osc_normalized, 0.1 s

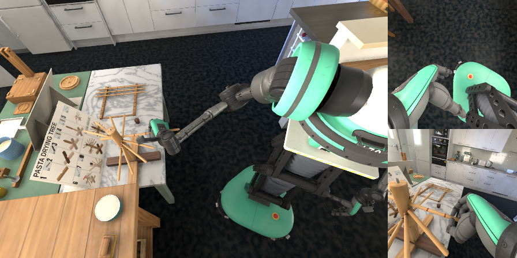R 147 -678 1023, 7 -53 -85, -84 -49 24, 0, tips 18 34 106, 19 54 108, 7 44 68, -10 41 61, -22 40 55. L -1 282 657, -5 -69 -72, -48 -62 62, 96, tips 15 12 123, 21 -106 124, 4 -106 125, -13 -107 122, -28 -104 102. Base. Camera 440 -306 1718, -48 -24 -85, -40 91 -3

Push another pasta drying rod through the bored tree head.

[0.044, -0.076, -0.001, 0.000, 0.000, 0.000, 0.99, 0.000, 0.000, 0.000, 0.000, 0.000, 0.000, 0.000, 0.000, 0.000, 0.000, 0.000, 0.000, 0.000, 0.000, 0.000, 0.000, 0.000, 0.000, 0.000, 0.000, 0.000, -1.00, 0.000, 0.000, 0.000, 0.000, 0.000, 0.000, 0.000, 0.000, 0.000, 0.000, 0.000, 0.000, 0.000, 0.000, 0.000, 0.000, 0.000, 0.000]
